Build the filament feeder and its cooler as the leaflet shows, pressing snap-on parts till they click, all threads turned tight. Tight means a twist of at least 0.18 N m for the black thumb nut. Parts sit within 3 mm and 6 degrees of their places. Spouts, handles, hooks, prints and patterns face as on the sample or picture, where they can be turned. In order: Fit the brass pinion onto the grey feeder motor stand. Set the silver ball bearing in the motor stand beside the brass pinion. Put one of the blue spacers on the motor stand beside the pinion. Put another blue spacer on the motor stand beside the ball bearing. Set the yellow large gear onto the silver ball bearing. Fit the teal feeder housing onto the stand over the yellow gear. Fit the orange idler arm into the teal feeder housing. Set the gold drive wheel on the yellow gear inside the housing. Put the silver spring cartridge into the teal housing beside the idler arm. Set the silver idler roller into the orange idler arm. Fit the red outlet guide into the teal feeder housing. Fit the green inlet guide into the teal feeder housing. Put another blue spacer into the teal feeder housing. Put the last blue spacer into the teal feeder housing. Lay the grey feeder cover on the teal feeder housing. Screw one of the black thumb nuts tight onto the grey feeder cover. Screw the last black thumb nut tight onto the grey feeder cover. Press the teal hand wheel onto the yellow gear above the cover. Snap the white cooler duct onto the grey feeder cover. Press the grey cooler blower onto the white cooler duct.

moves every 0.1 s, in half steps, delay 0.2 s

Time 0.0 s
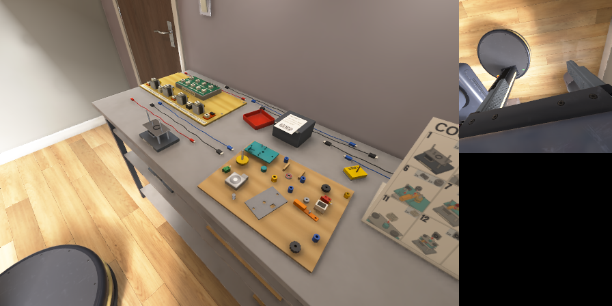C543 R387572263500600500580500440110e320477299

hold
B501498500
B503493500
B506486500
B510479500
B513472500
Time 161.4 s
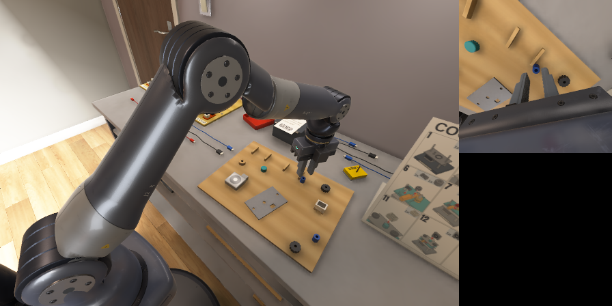C543 R560620352499600500597501523024e493525314

hold
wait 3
R496498501
hold
hold
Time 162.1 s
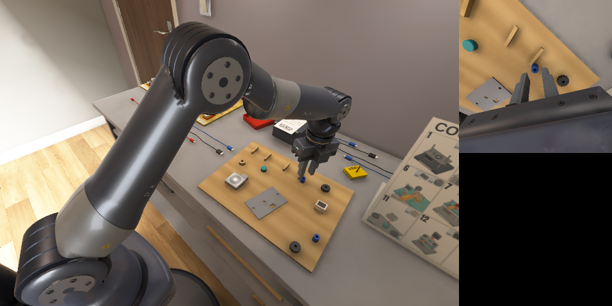C543 R560620351499600500597501523024e494525314

hold
R498516498
R498530498502500498500
R500532498
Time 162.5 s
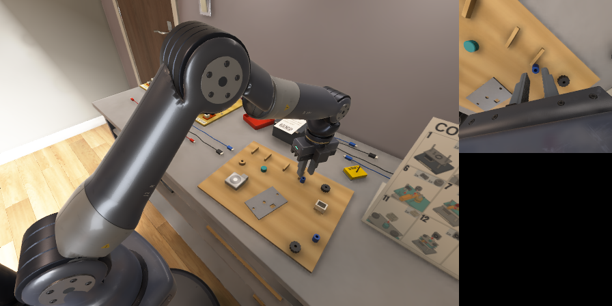C543 R560620352499600500597501523024e493525314

R500524498
R498514498
R498504500
hold
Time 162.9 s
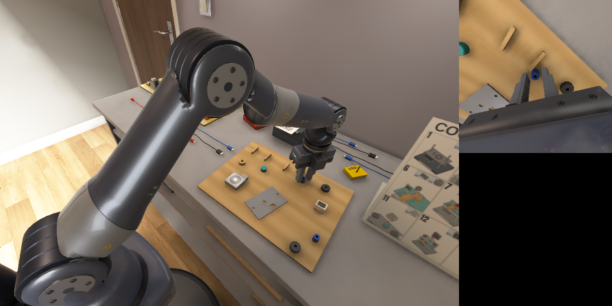C543 R560627352500600501597500523024e495527315

hold
R498498498500500500482
hold
hold
hold
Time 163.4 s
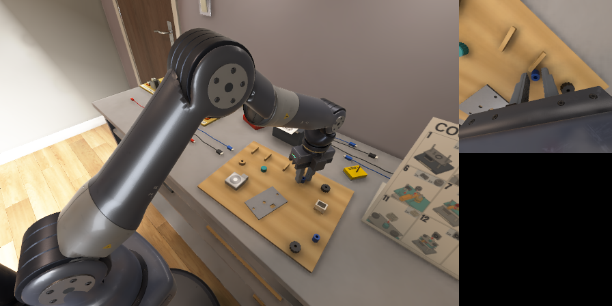C543 R560627352500600500597500523020e495527315

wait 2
R498496500
R500486500
R496472501
R471460511500504500500
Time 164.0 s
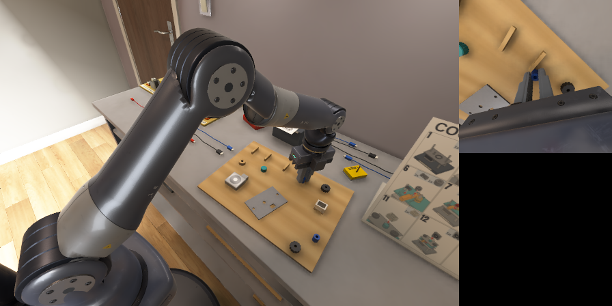C543 R560627352500600500597500523013e495527315

R442454526500510500500
R422456536500514500500
R409462542500516502500
R404470545500516502500
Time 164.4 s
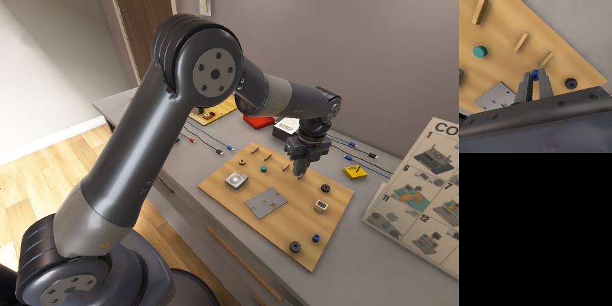C543 R554619355500600500598500520013e490522315

R402474546500518500500
R402476544500518500500
R402476544502518500500
R404478547502516502500
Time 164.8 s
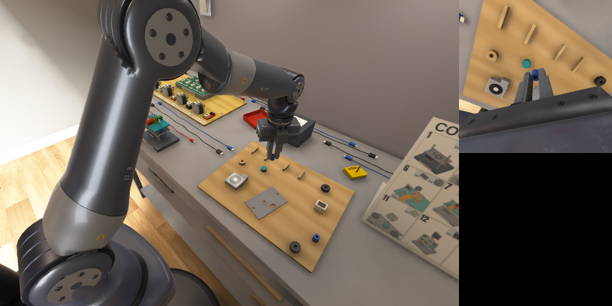C543 R534612365500600500600500507013e476514316

R402478546500516502500
R402480544500518502500
R404480545502518500500
R404480547502518500500
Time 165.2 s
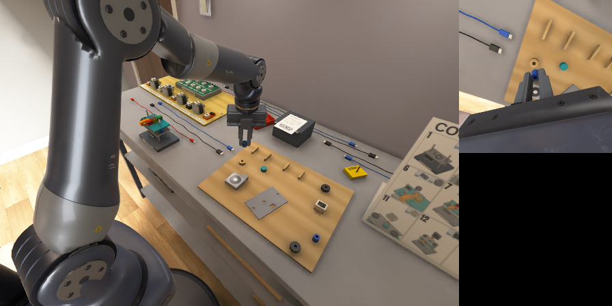C543 R512608376500600500600500494013e465509318

R404480545500516500500
R402480544500516502500
R404482545500518502500
R404482547502518500500
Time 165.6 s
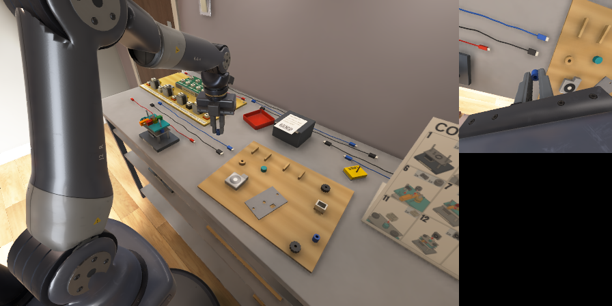C543 R491603386501600500598499480013e455506319

R402482546502518500500
R402482546502518502500
R402484544500516502500
R404486545500516502500
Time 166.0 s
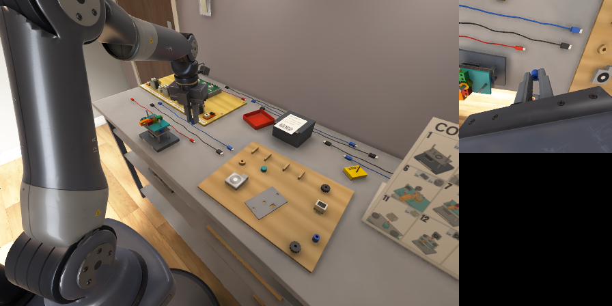C543 R469600397501600500594499467013e447506322

R404488545500518500500
R402488546502518500500
R404492545502518502500
R413498540500516502500
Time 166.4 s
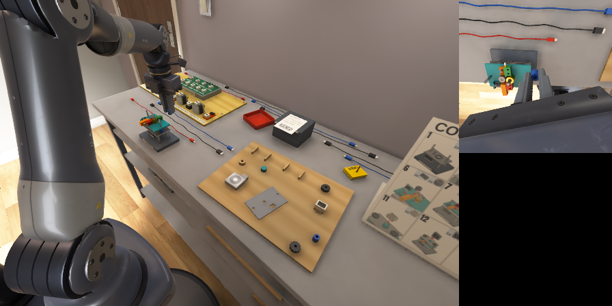C543 R448597408501600500589499455013e440509328

R424504536500514500500
R447508522502510500500
R474510509
R493506503
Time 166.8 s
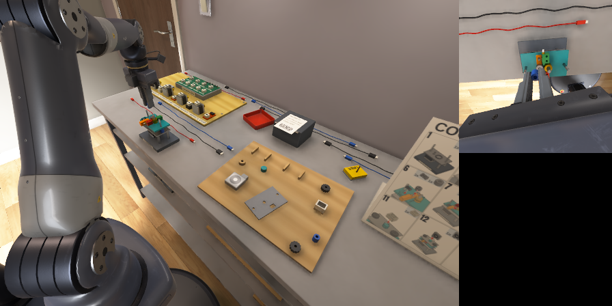C543 R428596418501600499583499444013e432514336

R498502500
hold
hold
hold
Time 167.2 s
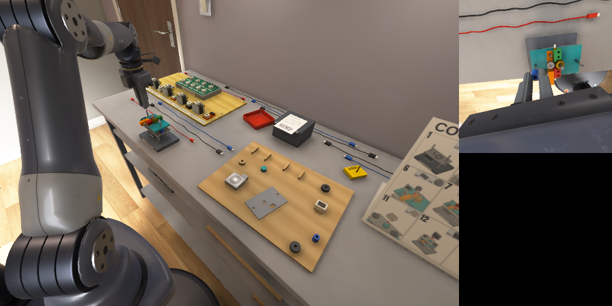C543 R425598419500600500582500443013e431516337

hold
R503498496
R505498497
hold
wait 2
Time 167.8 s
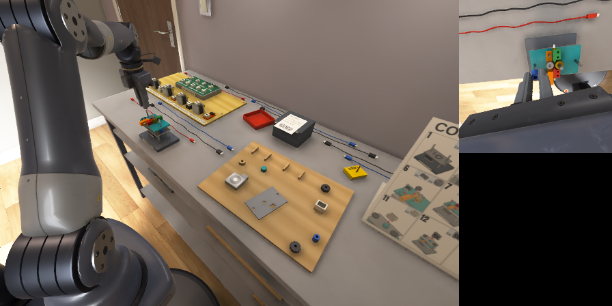C543 R425598419500600500582500443013e431515337

R500504498
R500510498
R500512498
R500508498
R500512498
